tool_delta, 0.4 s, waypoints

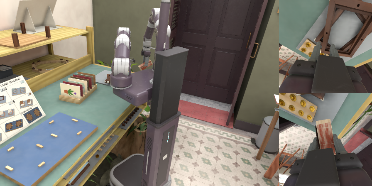R 91 619 1756, 0 100 0, -26 0 96, 51. L -93 700 1638, 1 100 -2, -17 2 99, 33. Base. Camera 786, 3 46 89, 100 -6 0

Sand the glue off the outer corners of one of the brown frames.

R501499499500500500491 L501499498500500500500 B500500500
